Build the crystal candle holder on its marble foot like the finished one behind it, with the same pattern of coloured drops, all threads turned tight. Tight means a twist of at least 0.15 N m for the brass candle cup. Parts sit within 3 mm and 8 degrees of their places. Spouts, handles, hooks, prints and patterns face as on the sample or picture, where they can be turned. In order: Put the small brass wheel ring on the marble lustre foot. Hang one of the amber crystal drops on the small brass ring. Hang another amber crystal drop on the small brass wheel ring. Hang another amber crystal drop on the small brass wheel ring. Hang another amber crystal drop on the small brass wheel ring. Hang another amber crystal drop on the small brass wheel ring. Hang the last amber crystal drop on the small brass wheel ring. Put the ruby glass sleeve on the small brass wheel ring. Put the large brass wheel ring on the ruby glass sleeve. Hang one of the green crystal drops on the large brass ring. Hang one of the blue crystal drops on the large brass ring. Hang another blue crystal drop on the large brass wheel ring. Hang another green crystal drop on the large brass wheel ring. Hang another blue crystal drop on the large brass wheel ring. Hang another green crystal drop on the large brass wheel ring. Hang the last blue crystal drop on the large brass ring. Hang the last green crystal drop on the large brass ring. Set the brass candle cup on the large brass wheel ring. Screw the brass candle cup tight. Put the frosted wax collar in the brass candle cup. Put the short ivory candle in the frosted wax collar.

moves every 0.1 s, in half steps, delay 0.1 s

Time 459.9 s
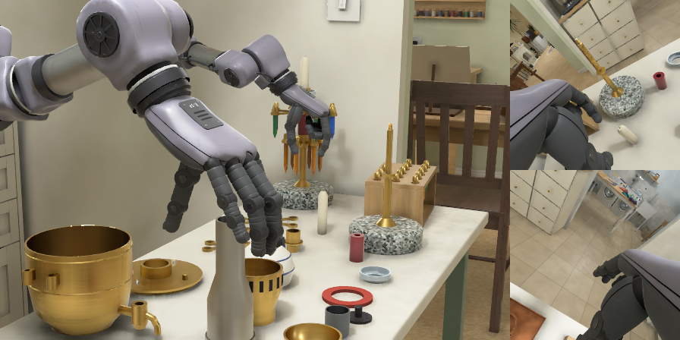C512 R491557445500600500588500453096t515488623i526605624m505606625r484606622l460602603e411530507 L527583668500600500402500518022t515482624i522432625m505457573r489460565l473462559e438519722

L433564558500482500500t500499501m500500501r500500501l500500501
L433564561500482500500t500498500
L436564558500482500500i500499500
L437562556500482500500
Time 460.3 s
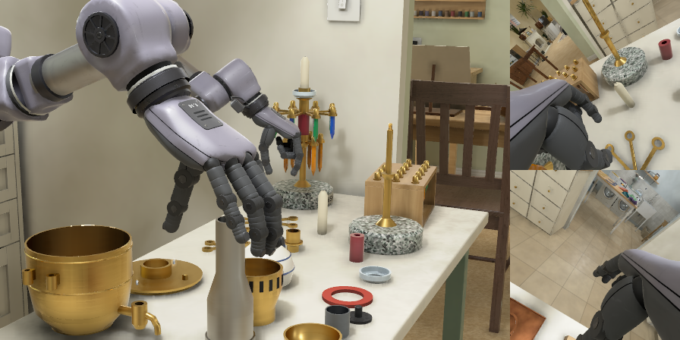C512 R490557444500600500588500453096t515488623i526605624m505606625r484606622l460602603e411530507 L514595679500600500400500506024t515481624i523427626m505457574r489460566l473462560e428515723

L438560555500484500500
L451548544500488500500
L466534531500490500500
L484516515
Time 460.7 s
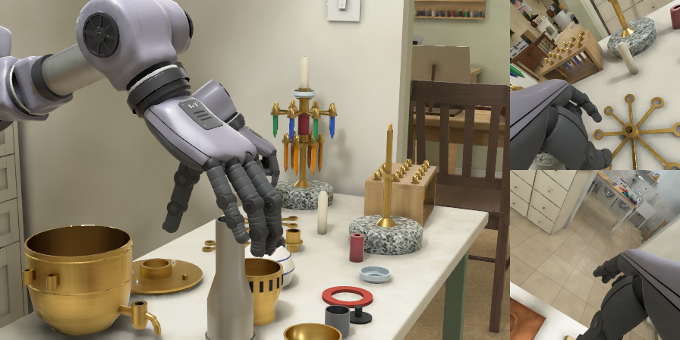C512 R490557445500600500588500453096t515488623i526605624m505606625r484606622l460602603e411530507 L503606690500600500400500495024t515481624i523427626m505457574r489460566l473462560e419513722

L495506506
hold
hold
L496500480499504501500t500499500i500501500
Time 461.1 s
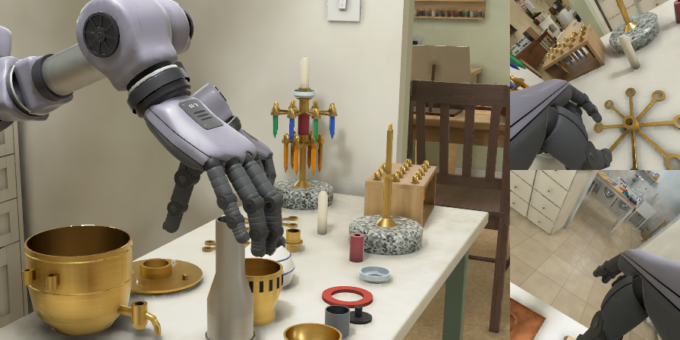C512 R491557444500600500588500453096t515488623i526605624m505606625r484606622l460602603e411530507 L501608691501600500400501494024t515481624i523427626m505457574r489460566l473462560e418513721

L490502458496508502500t500497500i500503500
L483504427489520500500t500492499i499508498m500500498r500500498l500500498
L478504409483534501500t500499500i500502500m500499500r500501500l500500499
L476504396479540502500i500498500m500500501r500500501l500500501
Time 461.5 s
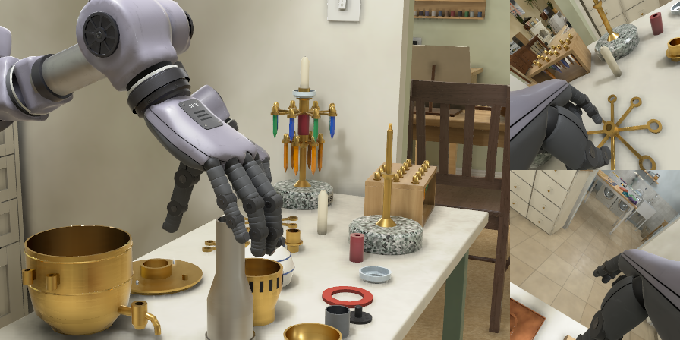C512 R491557444500600500588500453096t515488623i526605624m505606625r484606622l460602603e411530507 L498608680499600495400500505017t515476624i522432625m505456573r489460565l473462559e414517716

L478506395477542504500m500500501r500500501l500500501
L479506393478542507500
L479504393479542508500t500501500
L478504392478542509500
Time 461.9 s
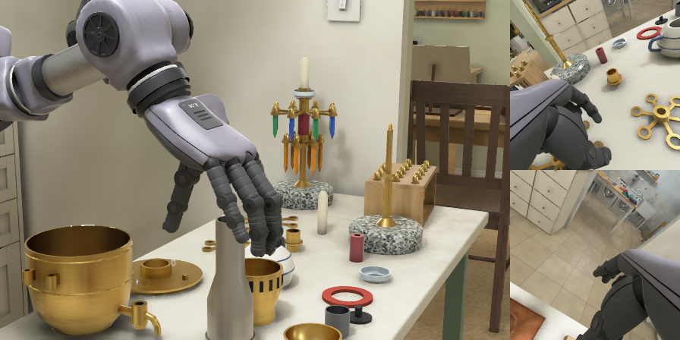C512 R490557445500600500588500453096t515488623i526605624m505606625r484606622l460602603e411530507 L493610657492598481406500534021t515479624i523428625m505456574r489460566l473462560e408524705

L479504399479540511500
L484502420483532509500
L489500447490522507500
L493500472495512506500
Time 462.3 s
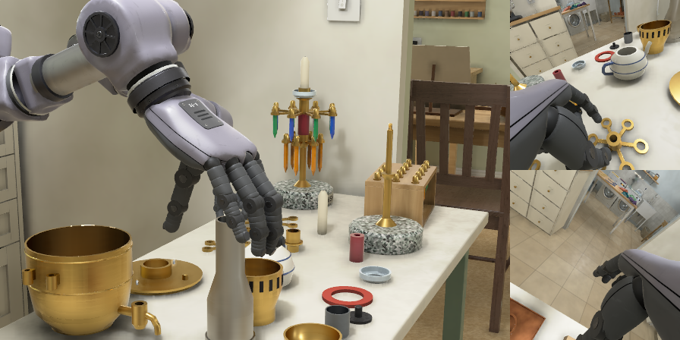C512 R491557444500600500588500453096t515488623i526605624m505606625r484606622l460602603e411530507 L489610638481594472418500557022t515479624i523428625m505456574r489460566l473462560e411531696

hold
hold
hold
hold
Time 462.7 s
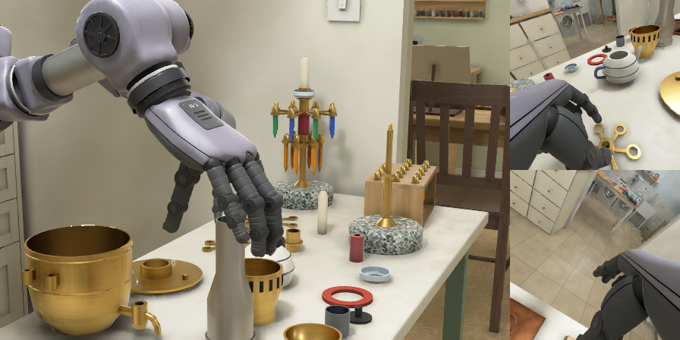C512 R491557444500600500588500453096t515488623i526605624m505606625r484606622l460602603e411530507 L488610635478593471420500559022t515479624i523428625m505456574r489460566l473462560e412533694

hold
L500502503
hold
hold
hold
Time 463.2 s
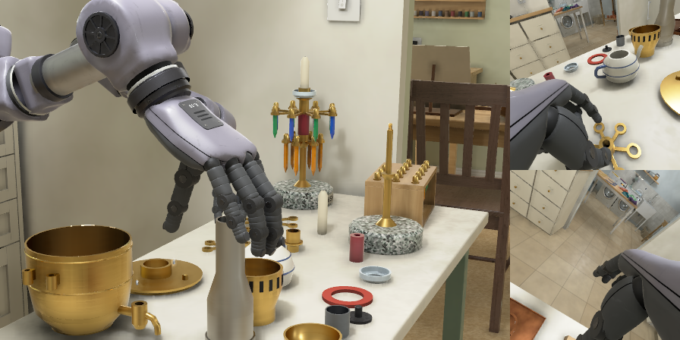C512 R491557444500600500588500453096t515488623i526605624m505606625r484606622l460602603e411530507 L488610636478593471420499559022t515479624i523428625m505456574r489460566l473462560e412533695

L499512499500506500500
L497526497500512500500
L500534497500512500500
L501532499499510499500t500499500i500501500
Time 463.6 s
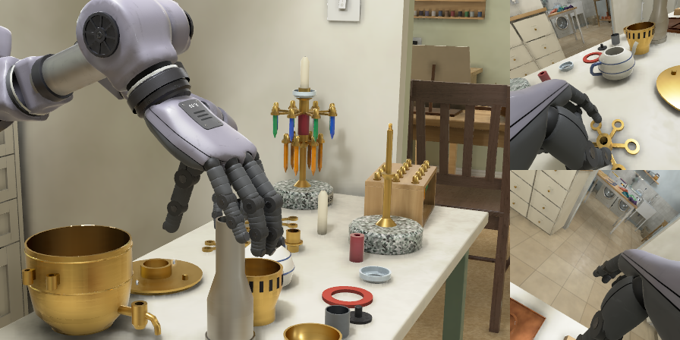C512 R491557444500600500588500453096t515488623i526605624m505606625r484606622l460602603e411530507 L488614635477593473423500564022t515479624i523428625m505456574r489460566l473462560e414534694

L500528500t500495500i500504500
L500522500
L499514499i500504500
Lt500497500i500504500
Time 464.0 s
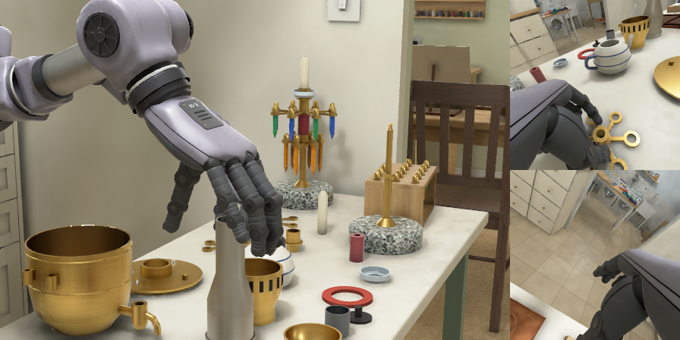C512 R491557444500600500588500453096t515488623i526605624m505606625r484606622l460602603e411530507 L488619635476593473425500566016t515475624i522432625m505456574r489460566l473462560e417536693

Lt500497500i500504500
Lt500497500i500504500
Lt500496500i500504500
Lt500499500i500504500
Lt500494498i499506498m500500499r500500499l500500499
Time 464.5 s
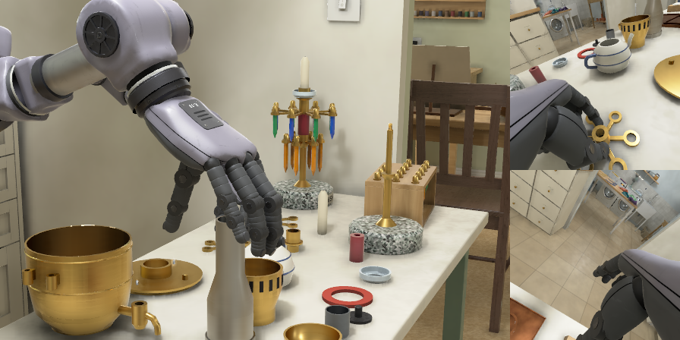C512 R491557444500600500588500453096t515488623i526605624m505606625r484606622l460602603e411530507 L488620635476593473425500566011t515472624i522436626m505456574r489460566l473462560e417536693

Lt501487496i499513495m500500497r500500497l500500497
Lt502480494i499518493
Lm500500497r500500497
L500496500i499517493m500500497r500500497l500500498
L503482500i498518493m500500497l500500498
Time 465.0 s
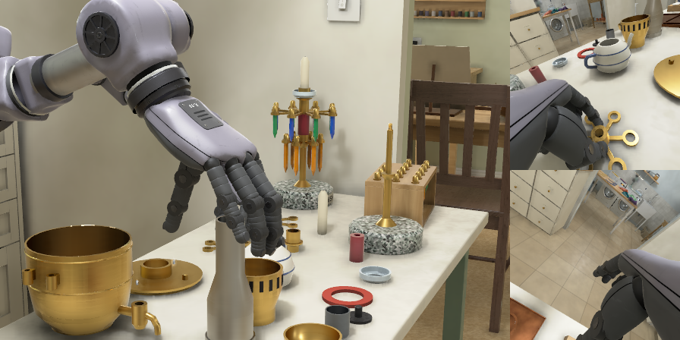C512 R491557444500600500588500453096t515488623i526605624m505606625r484606622l460602603e411530507 L487620635476593473425500566008t514470624i522438625m505456571r489460563l473462557e416536693

L504466501500498500500m500500497r500500497l500500498
L520446505500486500500t504482494m500500497r500500497l500500498
L539434508500474500500
L561428513500464500500m500500497r500499497l500499498
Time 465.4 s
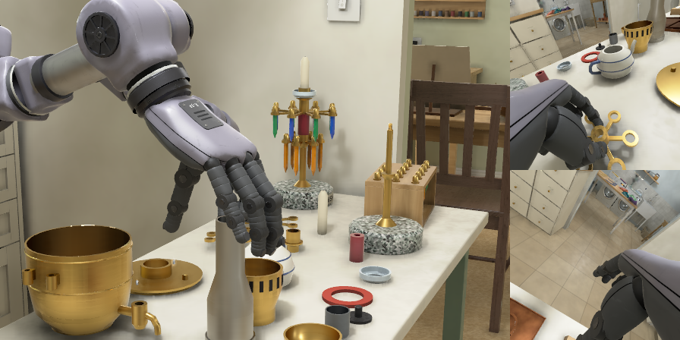C512 R490557444500600500588500453096t515488623i526605624m505606625r484606622l460602603e411530507 L489613636477593472422500563008t513470624i522438625m505456567r489460559l473462554e415534695

L574430517500458500500
L584434518500454500500
L586442517501456499500t505482494m500499498r500499499l500499499
L588442516501468499500
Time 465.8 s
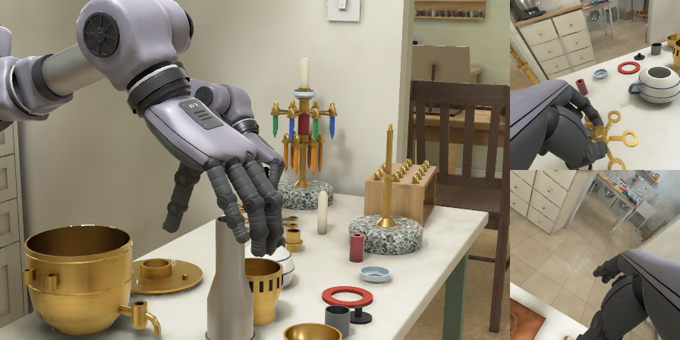C512 R490557444500600500588500453096t515488623i526605624m505606625r484606622l460602603e411530507 L504598639486593467407500538007t513470624i522438625m505456565r488459557l473462553e418533699

L591442516500484500500
L594442519500494500500r500499500l500499499
L593442518
L586440519
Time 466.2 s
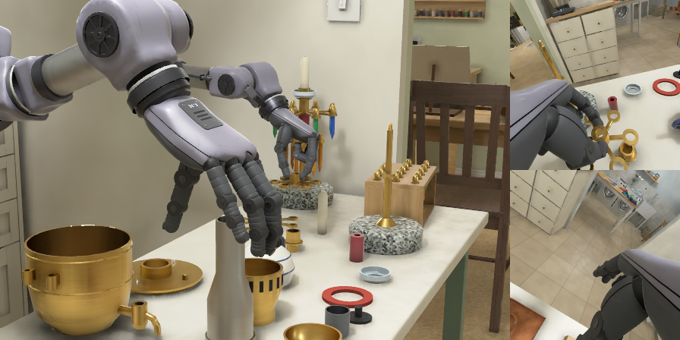C512 R491557445500600500588500453096t515488623i526605624m505606625r484606622l460602603e411530507 L524586642491593465403500523008t515470624i522438625m505455563r488458556l472461552e434533706

L583434522501500499500
L577430528
L573426527
L575420525
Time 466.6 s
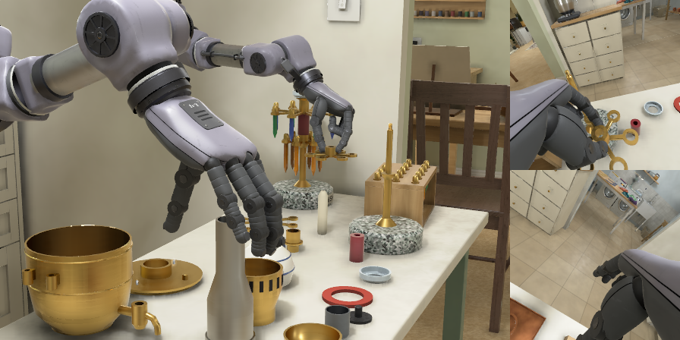C512 R490557444500600500588500453096t515488623i526605624m505606625r484606622l460602603e411530507 L541572647491593465403500523008t515470624i522438625m505455563r488457556l472460551e455523718

L572422520
L574428514
L578444510
L579474503
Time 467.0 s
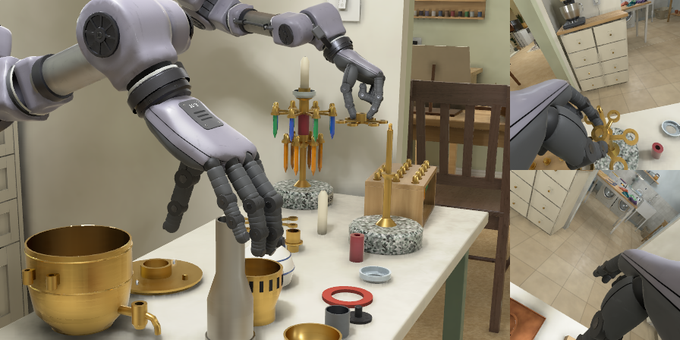C512 R491557445500600500588500453096t515488623i526605624m505606625r484606622l460602603e411530507 L557556651492594466403500523008t515470624i522438625m505455563r488457556l472460551e474506726

L575500499
L559508495
L542502498
L523500502
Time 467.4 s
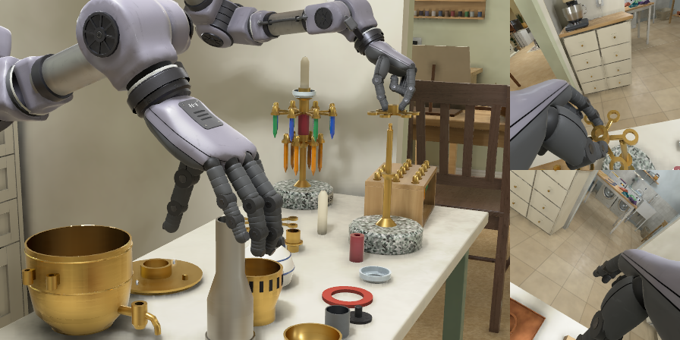C512 R490557444500600500588500453096t515488623i526605624m505606625r484606622l460602603e411530507 L572553651491593465403500523008t515470624i522438625m505455563r488457556l472460551e481517714

L507500501
L500500500
hold
L499500499
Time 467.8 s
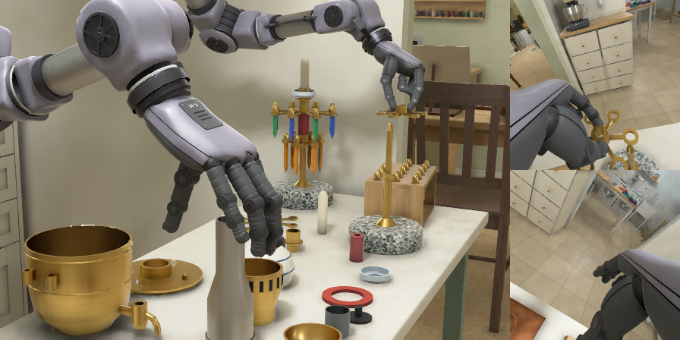C512 R490557445500600500588500453096t515488623i526605624m505606625r484606622l460602603e411530507 L575553651492593466403500523008t515470624i522438625m505455563r488457556l472460551e483519711

L488502486500502500500
L479504472500504503500
L478506468502504504500
L479506472503504503500
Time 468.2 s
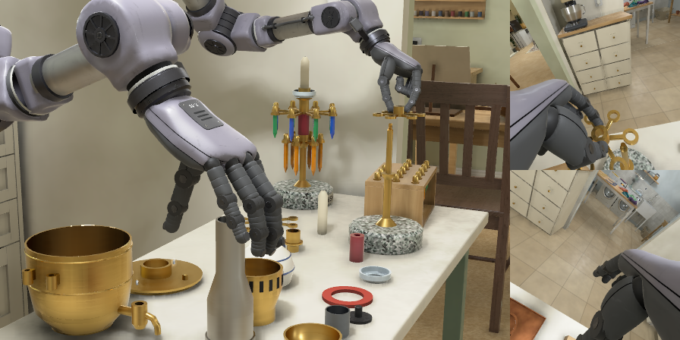C512 R490557444500600500588500453096t515488623i526605624m505606625r484606622l460602603e411530507 L572554647490593466403499525008t515470624i522438625m505455563r488457556l472460551e481522708

L484508479501504501500
L488510486501504501500
L494514492
L498518496
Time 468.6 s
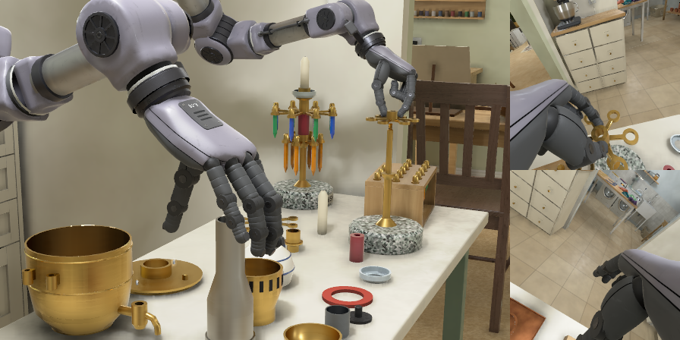C512 R490557444500600500588500453096t515488623i526605624m505606625r484606622l460602603e411530507 L569556644488594467404497527008t515470624i522438625m505455563r488457556l472460551e480525705

L500520500
L501520501
L500528500
L500536500
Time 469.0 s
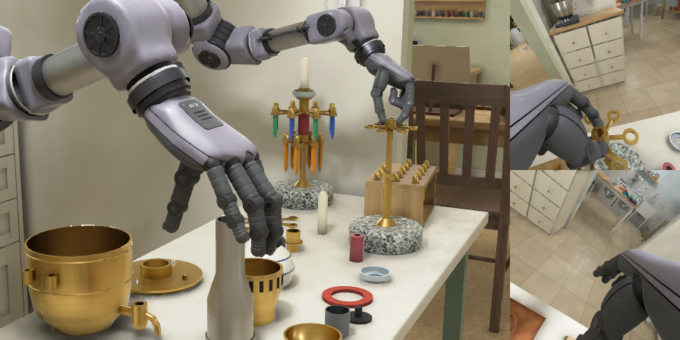C512 R491557444500600500588500453096t515488623i526605624m505606625r484606622l460602603e411530507 L569560643488594468404497528008t515470624i522438625m505455563r488457556l472460551e479527703

L500544500
L501546499
L501550499t505480494i499516494
L501548499
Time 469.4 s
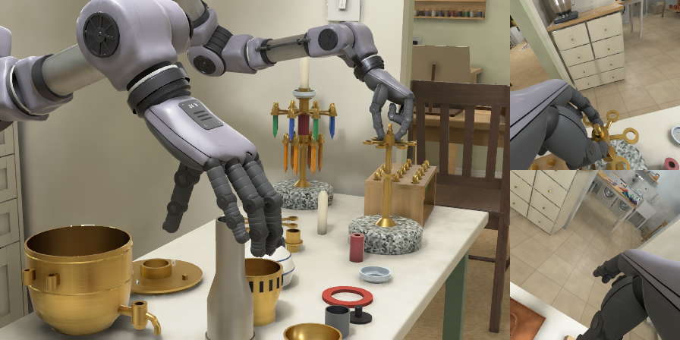C512 R490557445500600500588500453096t515488623i526605624m505606625r484606622l460602603e411530507 L569569644488594468404497528008t515471624i522439625m505455563r488457556l472460551e477531699

L501546499
L501544499
L501536499
L501524499
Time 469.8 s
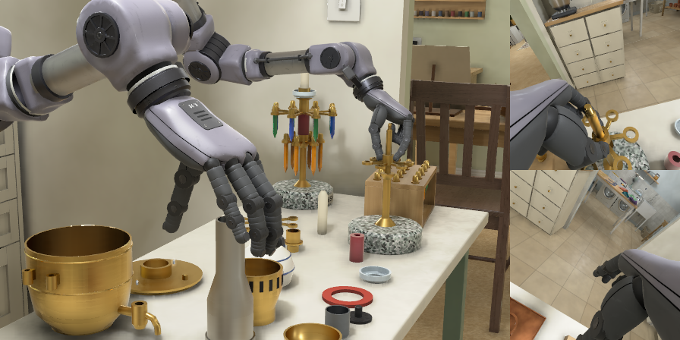C512 R490557445500600500588500453096t515488623i526605624m505606625r484606622l460602603e411530507 L569579644488594468404497528009t516472624i522440625m505455563r488457556l472460551e475535695

hold
L501502496
Lt503479493i499515494
hold
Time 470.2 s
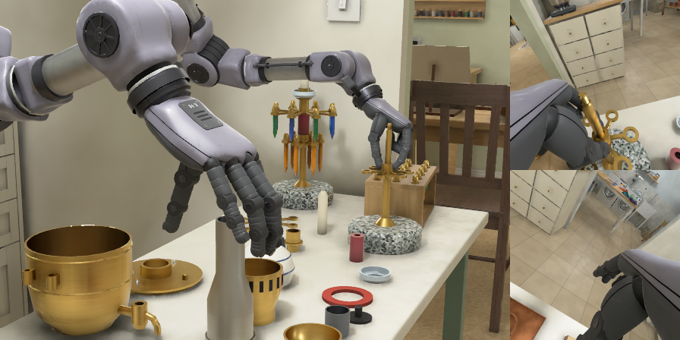C512 R490557445500600500588500453096t515488623i526605624m505606625r484606622l460602603e411530507 L569582644488594468404497528009t516472624i522440625m505455563r488457556l472460551e474536693

hold
L501498499499506499500
L501498499499510499500
L501500499500514500500
L501500499499514501500
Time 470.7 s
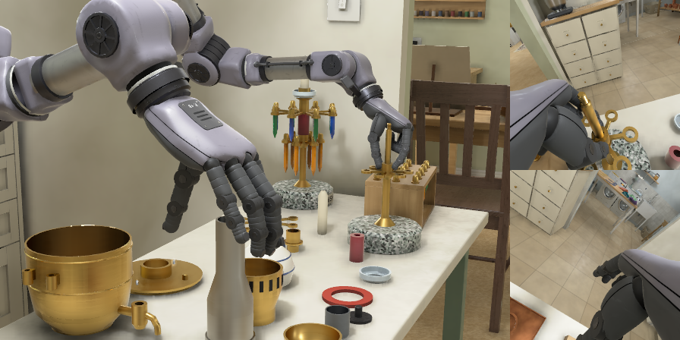C512 R490557445500600500588500453096t515488623i526605624m505606625r484606622l460602603e411530507 L569582644487594468405497531009t515471624i522440624m505455563r488457556l472460551e475535694

hold
L501498499
hold
hold
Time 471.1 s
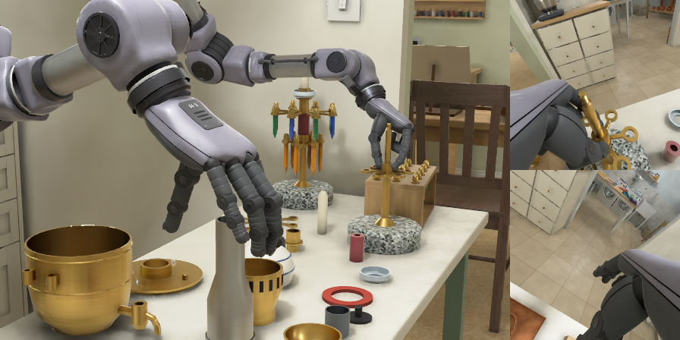C512 R490557445500600500588500453096t515488623i526605624m505606625r484606622l460602603e411530507 L569582644484594469407497537009t515471624i522440624m505455563r488457556l472460551e476534694

Lt502489498i500507498
Lt501500500i500500501
Lt500501500i500499500
hold
L501500499t500500499i500499499
Li500498500
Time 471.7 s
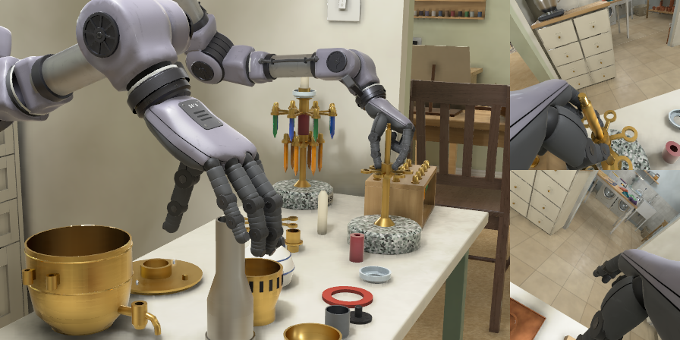C512 R490557444500600500588500453096t515488623i526605624m505606625r484606622l460602603e411530507 L569582644484594468407497537012t515474624i522439625m505455563r488457556l472460551e476534694

Lt500501500i500497500
hold
L502492507501502499500t500503500i500496500m500500501r500500501l500500501
L505478518504502498500t501504500i501494501m500501505r500501505l500501504
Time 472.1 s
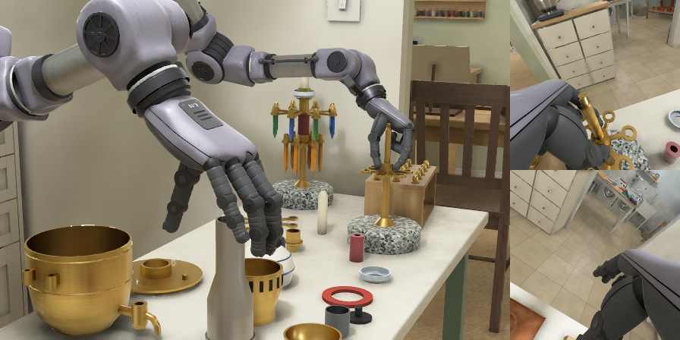C512 R490557444500600500588500453096t515488623i526605624m505606625r484606622l460602603e411530507 L569582643484594468407497537015t515476624i522436625m505455563r488457556l472460551e476534694

L511468532508504497500t500503500m500502507r500503506l501502505
L519466545513506495500t500501500i500496501m500501508r500502507l501502506
L532480557517510491500t500495500i500503500m500500507r500501506l500501505
L546506568522512488500t500496500i500503500
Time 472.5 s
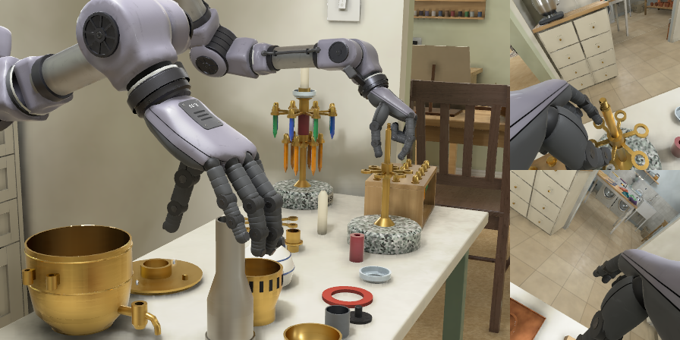C512 R490557444500600500588500453096t515488623i526605624m505606625r484606622l460602603e411530507 L571577650486596474408497540020t515479624i522431626m505457570r489460562l473462556e479530700

L556530571525514485500t500490499i499509498m500499500r500499500l500499500
L559544569525514485500t500499500i500501500m500500501r500500501l500500501
L552546559522512485500t500498500i500502500
L538538544517510488500t501492498i500508498m500500499r500500499l500500499
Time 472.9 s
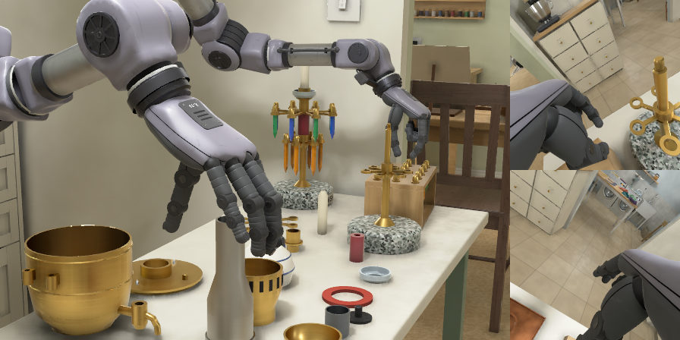C512 R490557444500600500588500453096t515488623i526605624m505606625r484606622l460602603e411530507 L583581665494599491412499548010t515471624i522437625m505456573r489459565l473462559e486527697

L522524526512506492500t500499500i500501500m500500501r500501500l500501500
L512510511t499502501i500497501m500500501r500501500
Lm500500501r500500501l500500501
Lt500503501
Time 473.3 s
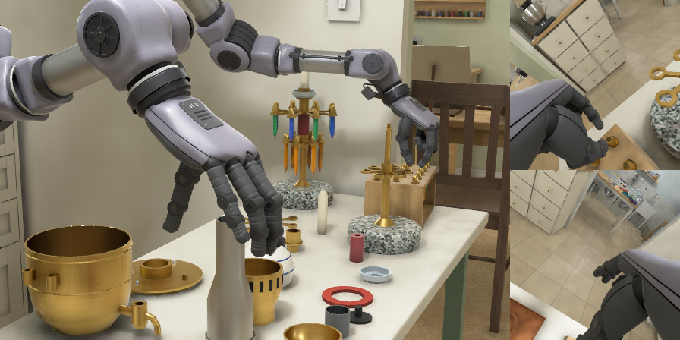C512 R491557444500600500588500453096t515488623i526605624m505606625r484606622l460602603e411530507 L589587672500600500415500552008t515470624i522438625m505457574r489460566l473463559e489527693

hold
L499500499
L499502499
L500518500
L500534500t500496500i500502500
